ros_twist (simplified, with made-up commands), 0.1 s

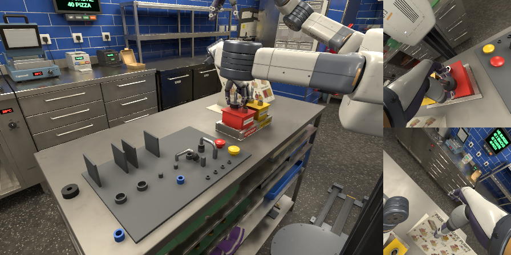R 623 -125 445, 0 0 -100, 100 0 0, 96, tips 15 -12 123, 21 106 124, 4 106 125, -13 107 122, -28 104 102. L 488 15 130, 1 0 -100, 100 -7 1, 37, tips 15 -19 124, 24 -72 125, 6 -71 125, -10 -43 56, -22 -42 51. Base. Camera 233 792 421, 46 -77 -45, -86 -51 0

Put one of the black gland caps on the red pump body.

right_twist: {linear: {x: 0.000, y: 0.000, z: 0.000}, angular: {x: 0.00, y: 0.00, z: 0.00}}
right_gripper: {position: 0.096}
right_thumb: {thumb_x: 0.000, thumb_y: 0.000, thumb_z: 0.000}
right_index: {index_x: 0.000, index_y: 0.000, index_z: 0.000}
right_middle: {middle_x: 0.000, middle_y: 0.000, middle_z: 0.000}
right_ring: {ring_x: 0.000, ring_y: 0.000, ring_z: 0.000}
right_little: {little_x: 0.000, little_y: 0.000, little_z: 0.000}
left_twist: {linear: {x: 0.008, y: -0.001, z: 0.022}, angular: {x: 0.00, y: -0.01, z: 1.05}}
left_gripper: {position: 0.047}
left_thumb: {thumb_x: -0.003, thumb_y: 0.035, thumb_z: 0.001}
left_index: {index_x: 0.000, index_y: -0.034, index_z: 0.002}
left_middle: {middle_x: -0.001, middle_y: -0.035, middle_z: 0.001}
left_ring: {ring_x: 0.003, ring_y: 0.004, ring_z: 0.019}
left_little: {little_x: -0.006, little_y: 0.006, little_z: 0.010}
cmd_vel: {linear: {x: 0.000, y: 0.000}, angular: {z: 0.00}}
